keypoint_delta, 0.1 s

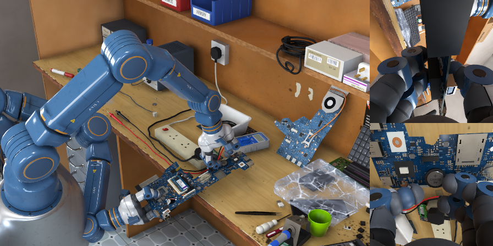R 90 885 1314, 24 96 15, -88 28 -38, 17, tips 0 -20 108, 15 21 110, -15 18 109. L -101 970 1222, 93 -32 20, -29 -94 -18, 7, tips 0 19 115, 16 -12 120, -15 -9 119. Camera 1800, -1 50 86, 100 2 0

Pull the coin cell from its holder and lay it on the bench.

R504499501490503498498499502t500500500i500496498m500500500 L496501499501505501497492498t500479484i501523483m499521485
